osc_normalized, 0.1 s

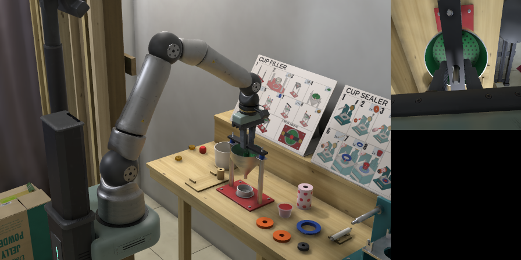R 545 -10 214, 0 1 -100, -100 -1 0, 26. Camera -679 -1346 1075, 55 73 -41, 80 -60 0

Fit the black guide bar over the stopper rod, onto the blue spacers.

[0.000, 0.000, 0.000, 0.000, 0.000, 0.000, 0.35]
